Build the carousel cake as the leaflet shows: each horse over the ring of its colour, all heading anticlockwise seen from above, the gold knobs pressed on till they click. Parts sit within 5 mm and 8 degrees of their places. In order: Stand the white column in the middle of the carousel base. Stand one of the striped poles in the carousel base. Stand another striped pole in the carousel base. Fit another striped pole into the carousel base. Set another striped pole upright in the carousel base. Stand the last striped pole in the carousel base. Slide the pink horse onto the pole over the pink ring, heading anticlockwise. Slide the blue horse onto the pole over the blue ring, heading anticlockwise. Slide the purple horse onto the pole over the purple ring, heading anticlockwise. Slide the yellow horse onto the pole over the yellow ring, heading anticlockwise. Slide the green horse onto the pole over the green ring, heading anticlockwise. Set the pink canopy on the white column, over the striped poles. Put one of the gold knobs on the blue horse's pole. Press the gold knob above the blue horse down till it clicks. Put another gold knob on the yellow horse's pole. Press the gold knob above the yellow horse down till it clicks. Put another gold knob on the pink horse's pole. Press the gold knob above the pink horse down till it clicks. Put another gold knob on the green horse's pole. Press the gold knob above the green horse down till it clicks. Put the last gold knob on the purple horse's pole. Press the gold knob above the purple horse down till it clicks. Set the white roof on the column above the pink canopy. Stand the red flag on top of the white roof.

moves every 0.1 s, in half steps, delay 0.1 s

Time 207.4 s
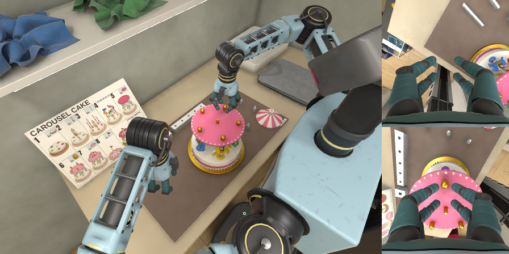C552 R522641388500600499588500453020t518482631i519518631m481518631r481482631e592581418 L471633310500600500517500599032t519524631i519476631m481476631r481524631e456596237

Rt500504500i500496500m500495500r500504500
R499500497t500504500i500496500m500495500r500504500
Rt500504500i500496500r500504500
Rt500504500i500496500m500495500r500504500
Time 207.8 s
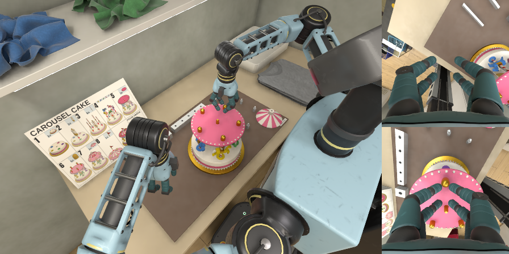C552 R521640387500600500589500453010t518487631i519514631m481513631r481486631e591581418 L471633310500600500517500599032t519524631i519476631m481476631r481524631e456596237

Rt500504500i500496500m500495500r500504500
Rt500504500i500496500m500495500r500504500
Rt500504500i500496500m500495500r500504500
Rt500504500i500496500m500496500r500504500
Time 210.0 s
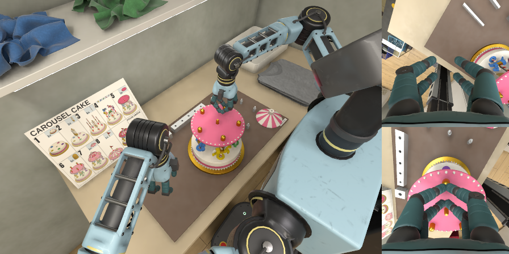C552 R521642387500600502588501453000t518496629i519508630m481505631r481493631e590582418 L471633309500600500517500599032t519524631i519476631m481476631r481524631e456596237

R507510500
R507504500
R504494500t500504499
R504486500
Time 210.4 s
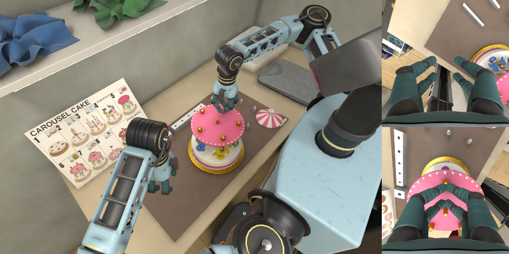C552 R521642387500600500588500453000t518496630i519508631m481505631r481493631e591581418 L471633310500600500517500599032t519524631i519476631m481476631r481524631e456596237

R503486499i500490496m500490496
R504490498t500506497i500489495m500489495r500511495
Rt500507497i500488495m500488495r500512495
Rt500508496i500487494m500487493r500513494
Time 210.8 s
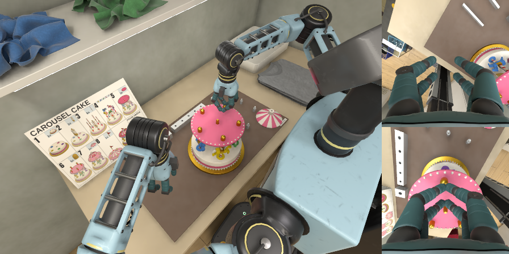C552 R522640387500600500588500453000t518495631i519507631m481505631r481493631e592581418 L471633310500600500517500599032t519524631i519476631m481476631r481524631e456596237

Rt500508496i500486493m500486492r500515493
R503496499i500486493
R503482499t500499499i500496497m500496497r500505497
R507466500t500482501i500515500m500516500r500485500
R524462506t500470501i500529501m500530500r500471500
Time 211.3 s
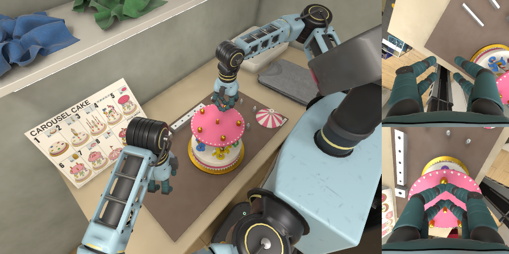C552 R522639387500600499588500453000t518495630i519506631m481505631r481493631e592580418 L471633310500600500517500599032t519524631i519476631m481476631r481524631e456596237

R547470516500502500500t500472501i500529501m500530501r500471501
R577496528i500520500m500521500r500480500
R601522539
R617544547501502498500
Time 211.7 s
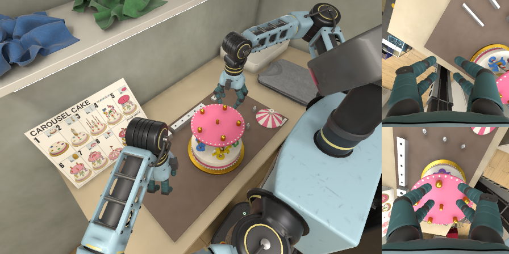C552 R528634390499600499588500453051t518466632i519533631m481532632r481467632e600581418 L470633310500600500517500599032t519524631i519476631m481476631r481524631e456596237

R623552549501504498500
R624556547
R625558545
R624560544501502498500
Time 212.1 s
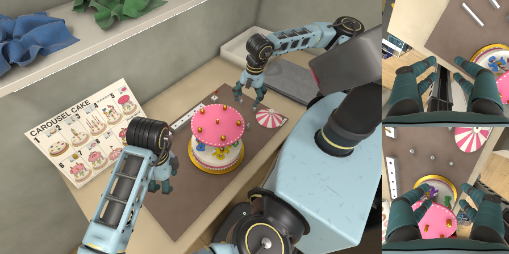C552 R549642398499600499587501451056t518464631i519536631m481536631r481464631e624592415 L471633310500600500517500599032t519524631i519476631m481476631r481524631e456596237

R622566543501504498500e619574408
R616576542e600570400
R606586538e584556400
R586596529502502497500e560536418
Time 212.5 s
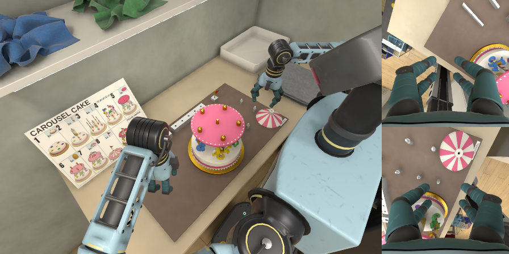C552 R570654407498600499586501450056t518464631i519536631m481536631r481464631e646606400 L471633310500600500517500599032t519524631i519476631m481476631r481524631e456596237

R564596522e538516441
R539582513e521506468
R522562507
R509538501
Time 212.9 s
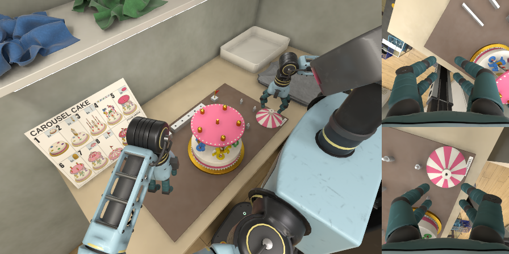C552 R582670411499600500586500449056t518464631i519536631m481536631r481464631e655611388 L471633310500600500517500599032t519524631i519476631m481476631r481524631e456596237

R506522499
R502510497
hold
hold
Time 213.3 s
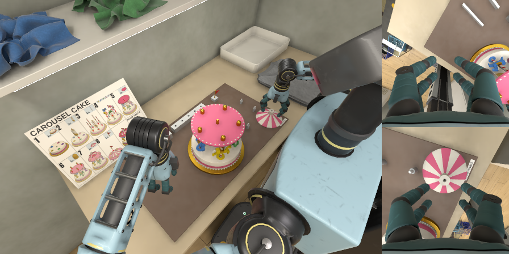C552 R583676412500600500586500449056t518464631i519536631m481536631r481464631e655610388 L471633310500600500517500599032t519524631i519476631m481476631r481524631e456596237

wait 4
R499498497
hold
hold
hold
R502512501t500506500i500494500m500494500r500506500
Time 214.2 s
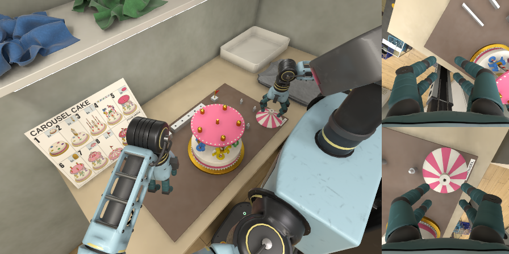C552 R583675412500600500586500449056t518464631i519536631m481536631r481464631e655610388 L471633310500600500517500599032t519524631i519476631m481476631r481524631e456596237

R502524501t500512500i500488500m500488500r500512500
R503536502t500512500i500488500m500488500r500512500
R502540501t500513500i500488500m500488500r500513500e492484516
R501534503499500502500t500512500i500488500m500487500r500513500
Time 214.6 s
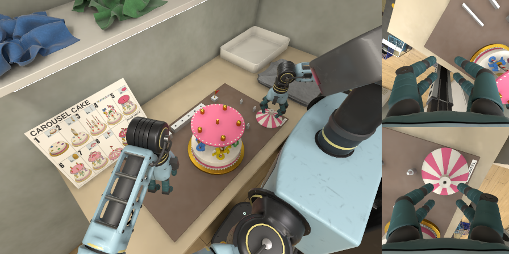C552 R583679412500600500586500449039t518473632i519528631m481528631r481472631e654610389 L471633310500600500517500599032t519524631i519476631m481476631r481524631e456596237

R502526501t500504499i500496499m500495499r500505499
Rt500508497i500487496m500487496r500513496
Rt500503499i500497499m500497499r500504499
Rt500509498i500489497m500489497r500512497
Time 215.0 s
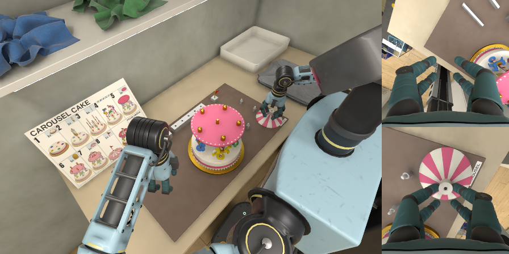C552 R583684413499600499586500449020t518482631i519519630m481517630r481483631e653608391 L471633310500600500517500599032t519524631i519476631m481476631r481524631e456596237

Rt500514495i500481493m500484494r500516493
Rt500516493i500476490m500481491r500519491
hold
Rt500515494m500489494r500511494
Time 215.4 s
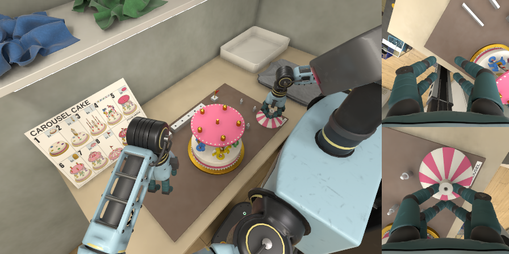C552 R583684413499600500586500449017t518485630i519518630m481506627r481494627e653608391 L471633310500600500517500599032t519524631i519476631m481476631r481524631e456596237

Rt500514495i500478491m500490495r500510495
hold
R501496498m500491496r500509496
R501480498t500513495i500479492m500492496
R502456497t500512496i500481493m500493497r500507497
R507422497t500511496i500482493m500494497r500506497
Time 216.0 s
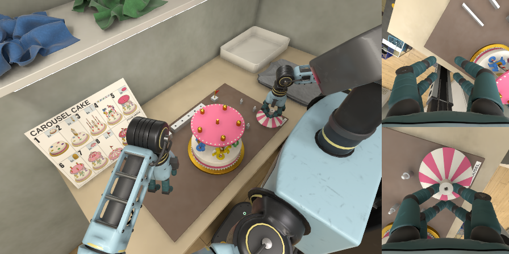C552 R583681413499600500586501449017t518485630i519518631m481506627r481494627e654608390 L471633310500600500517500599032t519524631i519476631m481476631r481524631e456596237

R512394493t500510497i500483494m500495498r500505498e514510471
R513372491t500509497i500485495m500497499r500503499e512514474
R508364491t500508497i500486495m500498499r500502499e504514491
R497362491t500507498i500488496m500499500r500501500e488504518
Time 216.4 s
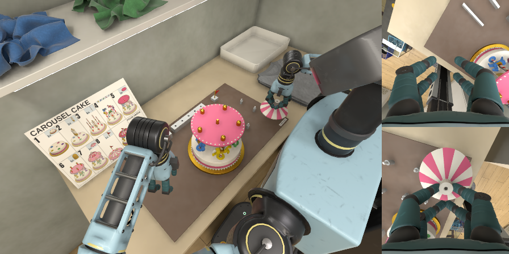C552 R585661412499600500586501449017t518485631i519518631m481507628r481494628e657610385 L471633310500600500517500599032t519524631i519476631m481476631r481524631e456596237

R482364488t500506498i500489496m500501500r500499500e473486545
R467366485i500490497e459470567
R454368482t500505498i500491497m500502500r500498500
R445372479498500499500i500492498m500502501r500498501
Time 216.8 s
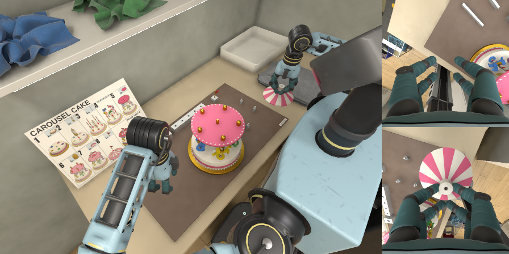C552 R580637410499600500586501449018t518484631i519518631m481508628r481493628e651606394 L471633310500600500517500599032t519524631i519476631m481476631r481524631e456596237

R440376475i500491497
R440390468t500508497i500488495m500497499r500502499
R441404462i500486495m500495498r500505498
R444418450t500508497r500504498e427440546
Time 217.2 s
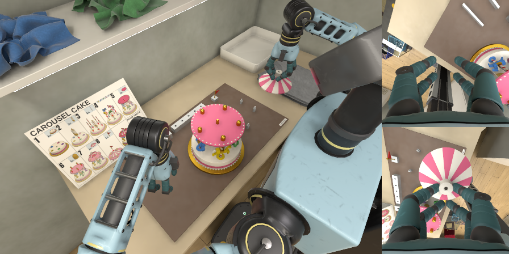C552 R571620406500600500586500449017t518485631i519518631m481508628r481492628e641599405 L471633310500600500517500599032t519524631i519476631m481476631r481524631e456596237

R441426429m500497499e426426538
R442438405m500498499e426416526
R442460384e422420521
R440484375e418424513
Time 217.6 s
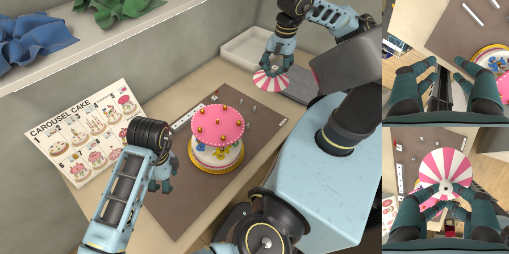C552 R561607393500600500586500449017t518485631i519518631m481507628r481493628e628587412 L471633310500600500517500599032t519524631i519476631m481476631r481524631e456596237

R430510383
R415528400
R400546423
R389556447
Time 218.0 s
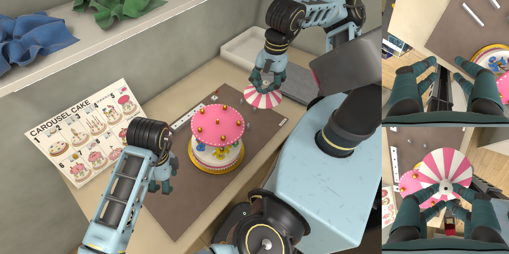C552 R548609374500600501586500449017t518485631i519518631m481507628r481493627e612574414 L471633310500600500517500599032t519524631i519476631m481476631r481524631e456596237

R383564467e383480496
R382568483e390492493
R386568496e399502490
R398562503
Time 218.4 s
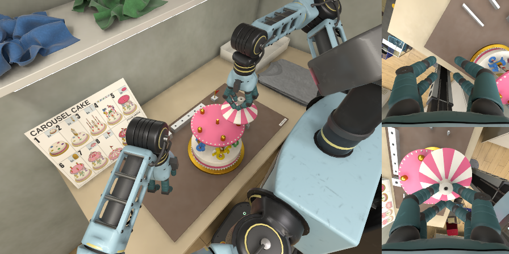C552 R527620369501600500586499449017t518485631i519518631m481507628r481493627e591570413 L471633310500600500517500599032t519524631i519476631m481476631r481524631e456596237

R420548506
R445534505
R467520503
R484510502
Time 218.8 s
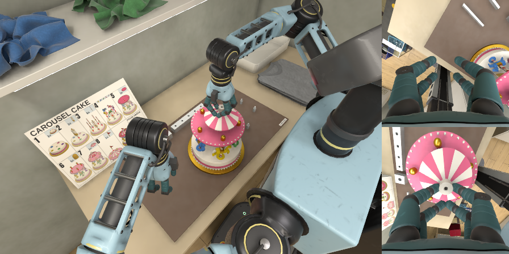C552 R513629370501600499586499449017t518485631i519518631m481507628r481493627e577572411 L470633310500600500517500599032t519524631i519476631m481476631r481524631e456596237

R496504500
hold
hold
hold
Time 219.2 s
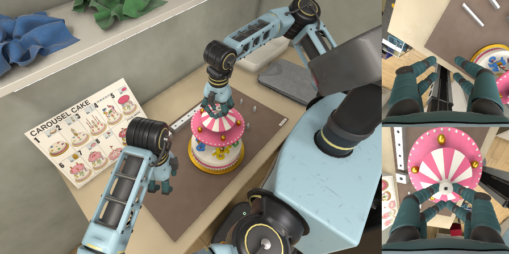C552 R512629370500600499586500449017t518485631i519518631m481507628r481493627e576572411 L471633310500600500517500599032t519524631i519476631m481476631r481524631e456596237

hold
hold
R504500500
hold
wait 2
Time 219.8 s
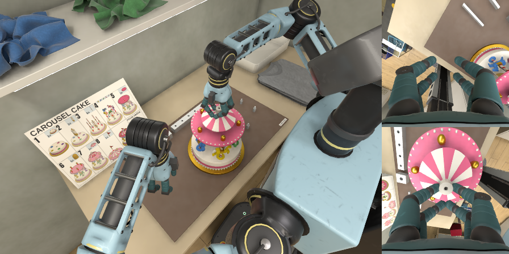C552 R512630370500600499586500449017t518485631i519518631m481507628r481493627e577572412 L471633310500600500517500599032t519524631i519476631m481476631r481524631e456596237

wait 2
R503502499501496498500
R501504498501494498500
R500506500501494498500
R500506500500494500500
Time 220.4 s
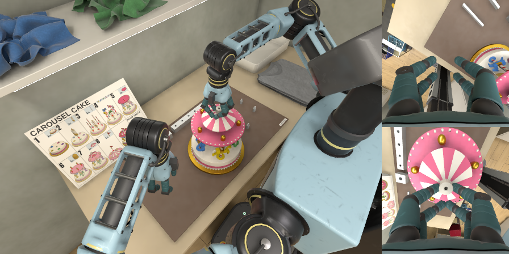C552 R512630370501600500587499451017t518485631i519518631m481507628r481493627e576572411 L471633310500600500517500599032t519524631i519476631m481476631r481524631e456596237

R501510498
R503512499
R503512499
R503512499
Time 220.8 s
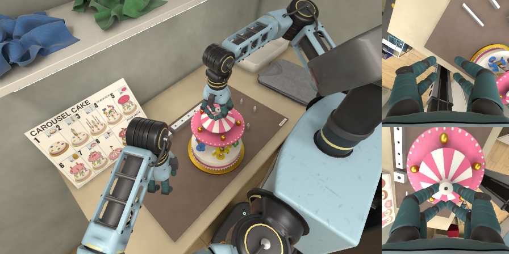C552 R512632370501600500588499453017t518485631i519518631m481507628r481493627e576573412 L471633310500600500517500599032t519524631i519476631m481476631r481524631e456596237

R503512499
R503512499
R503512499
R503512499
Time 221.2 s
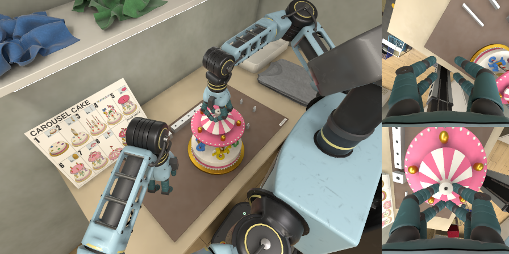C552 R512634370501600500588499453017t518485631i519518631m481507628r481493627e575574412 L471633310500600500517500599032t519524631i519476631m481476631r481524631e456596237

R504512498
R503508499
R503504499
hold
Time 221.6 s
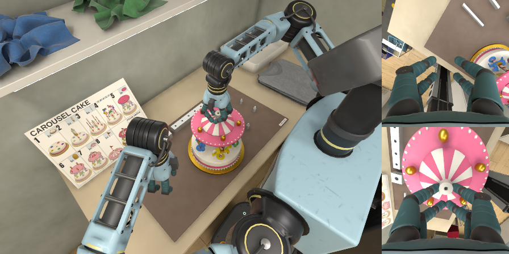C552 R512636370501600500588499453017t518485631i519518631m481507628r481493627e575575412 L471633310500600500517500599032t519524631i519476631m481476631r481524631e456596237

hold
Rt500505499i500492498m500499500r500501500
R503496499t500501500i500499500m500499500r500501500
R503482499t500498500i500502500m500502500r500498500
R502464501500498500500t500496500i500504500m500504500r500496500
R503448509500490500500t500492500i500507500m500511501r500489501
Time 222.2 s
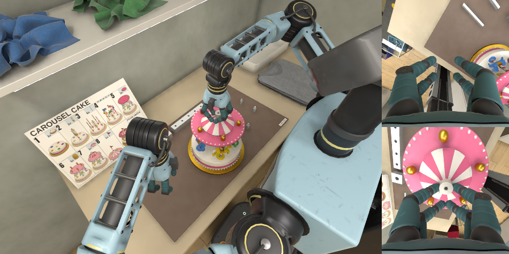C552 R512635370501600500588499453021t518483631i519520631m481508628r481492628e575575412 L471633310500600500517500599032t519524631i519476631m481476631r481524631e456596237

R506444523500478500500t500491500i500509500m500514502r500486502
R512466551500462500500i500504500m500513503r500486503
R514498581500446500500t500497500m500510502r500490502
R518530605500424500500e549538527
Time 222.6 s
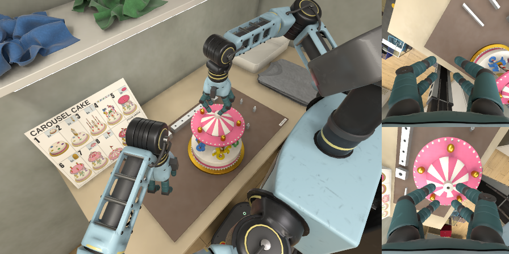C552 R512627375500600500594499467037t518474631i519527631m481521630r481479630e578573413 L471633310500600500517500599032t519524631i519476631m481476631r481524631e456596237

R521548618500408500500r500497501e554546528
R520554620502396501500e551546524
R521554616502390501500m500501500r500499500
R519552610502388501500r500499500
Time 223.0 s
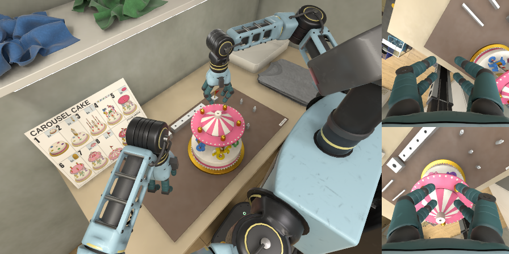C552 R516636398500600499595500530036t518474631i519526631m481525631r481475631e589583418 L471633310500600500517500599032t519524631i519476631m481476631r481524631e456596237

R520550606502388501500
R519550603502388501500
R518550602502388501500
R516550604502388501500e514526504
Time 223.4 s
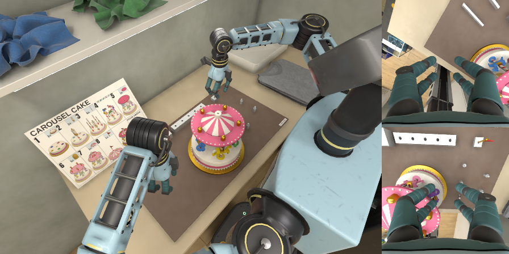C552 R518644415500600499562500578036t518474631i519526631m481526631r481474631e594588420 L471633310500600500517500599032t519524631i519476631m481476631r481524631e456596237

R516550604502388501500e508520503
R518550609502388501500e503520502
R518552612502388501500e496524502
R518556616502390501500e484526502
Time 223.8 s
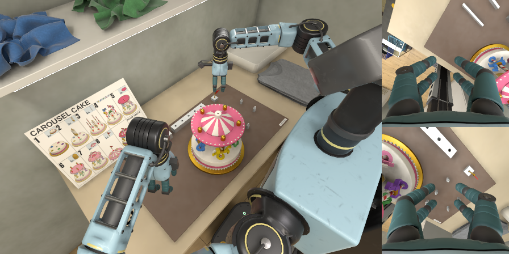C552 R521653433500600499499501600036t518474631i519526631m481526631r481474631e596593421 L471633310500600500517500599032t519524631i519476631m481476631r481524631e456596237

R519564617502396501500e476530501
R517574606502410501500e467534500
R515578588503426502500e464534501
R508570558503452502500
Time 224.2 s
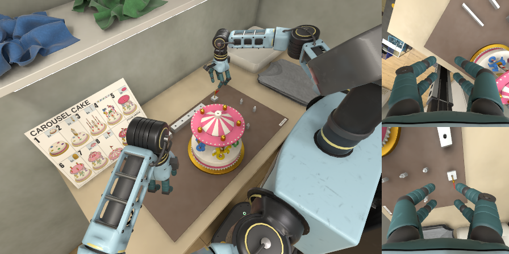C552 R524665453501600498442502582036t518474631i519526631m481526631r481474631e593598421 L471633310500600500517500599032t519524631i519476631m481476631r481524631e456596237

R505556529503474502500
R501538510
R499522502502496501500
R500510500
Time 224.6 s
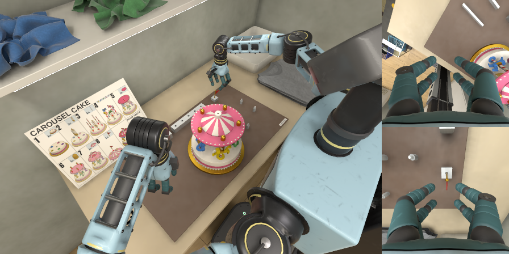C552 R524674459500600499430500571036t518474631i519526631m481526631r481474631e589602420 L471633310500600500517500599032t519524631i519476631m481476631r481524631e456596237

hold
hold
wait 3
R500498496
hold
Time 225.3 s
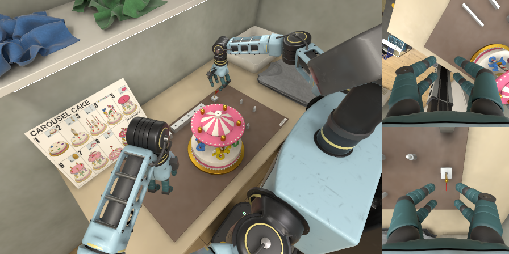C552 R524675459500600500429500571036t518474631i519526631m481526631r481474631e588603420 L471633310500600500517500599032t519524631i519476631m481476631r481524631e456596237

hold
hold
R503504502498502503500t500505500i500494500m500496500r500505500
R506514506495502508500
R506534509493504510500t500505500m500496500
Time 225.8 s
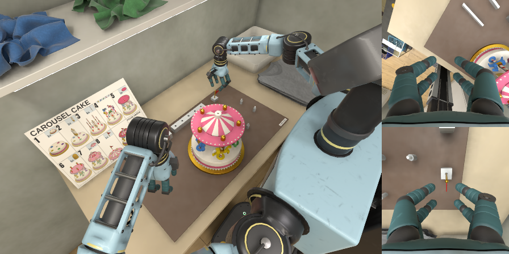C552 R524675459499600499429500571035t518475631i519526631m481525631r481475631e589603420 L471633310500600500517500599032t519524631i519476631m481476631r481524631e456596237

R507548507493502510500t500505500i500494500m500496500r500505500
R505548503t500505500m500496500r500505500
R503536499m500496500
R501520498i500497499m500498500
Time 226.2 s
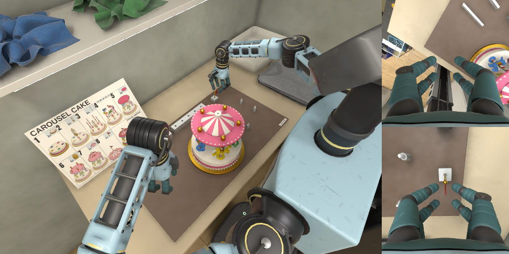C552 R525682461494600495431499572021t518482631i519519631m481520631r481481631e589607420 L471633310500600500517500599032t519524631i519476631m481476631r481524631e456596237

Rt500506498i500489496m500491497r500509497
Rt501500500i500499500m500498500r500501500
Rt500499501
Rt500497501
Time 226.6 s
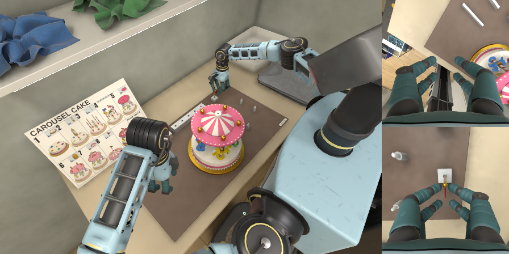C552 R525685461494600495431499572010t518486630i519512629m481514630r481487630e588608420 L471633310500600500517500599032t519524631i519476631m481476631r481524631e456596237

Rt500504500i500497501m500497501r500503501
Rt500506500
R501500498i500495500
Rt500505500i500495500m500495500r500505500
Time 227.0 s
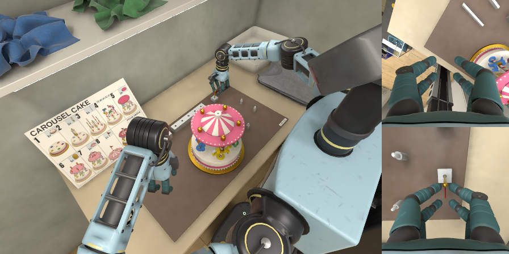C552 R525685461494600495431499572010t519487631i519513631m481514631r481487631e588608420 L471633310500600500517500599032t519524631i519476631m481476631r481524631e456596237

Rt500506500i500495500m500495500r500505500
Rt500506500i500495500m500495500r500505500
Ri500495500m500495500r500505500
Rt500500499i500499499m500495500r500504500
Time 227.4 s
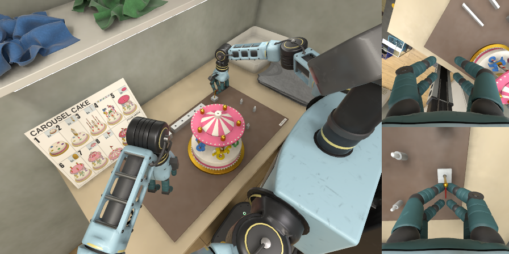C552 R525685461494600495431499572000t519493632i519509632m481509631r481492631e588608420 L471633310500600500517500599032t519524631i519476631m481476631r481524631e456596237

R502500497t500504498i500493497m500496498r500504498
Rt500508496i500488494m500492495r500509495
R502496497t500510495i500485493m500488493r500512493
R501480498m500489494
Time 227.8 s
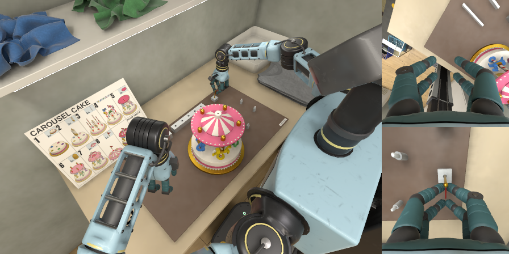C552 R525685461494600495431499572000t519493631i519508631m481507631r481494631e588608420 L471633310500600500517500599032t519524631i519476631m481476631r481524631e456596237

R502460497t500509496
R500430488
R500406474
R499396450501500498500
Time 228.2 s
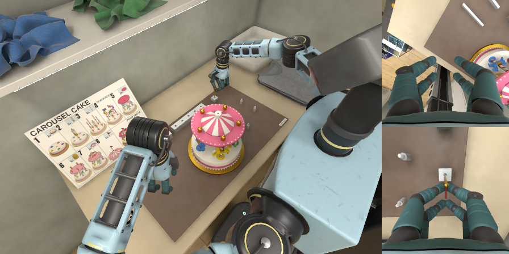C552 R525680460494600496430499572000t519494631i519508631m481506630r481495630e590606420 L471633310500600500517500599032t519524631i519476631m481476631r481524631e456596237

R499396428
R498406408500500496500
R496414395
R495420390500500496500e521464497
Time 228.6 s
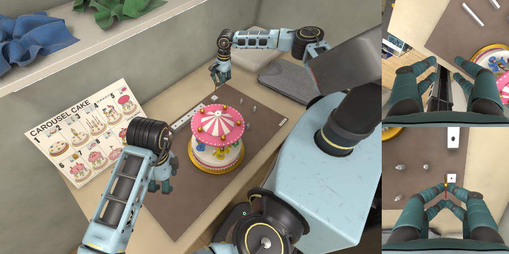C552 R524662450494600497431498572000t519494631i519508631m481506630r481495630e598598421 L471633310500600500517500599032t519524631i519476631m481476631r481524631e456596237

R496422388
R496424388500500496500
R496424388
R496424388500500496500
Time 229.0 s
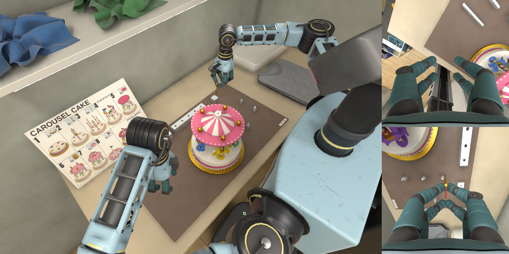C552 R524647428496600498431498572000t519494631i519508631m481506630r481495630e602592420 L471633310500600500517500599032t519524631i519476631m481476631r481524631e456596237

R496424388
R496424388500500496500
R496424388
R496424388
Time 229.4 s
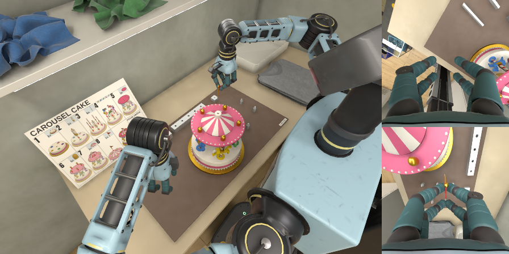C552 R523635412498600500431499572000t519494631i519508631m481506630r481495630e600588420 L471633310500600500517500599032t519524631i519476631m481476631r481524631e456596237

R496424388499500497500e458452487
R496430392
R497440401499500497500
R499464421
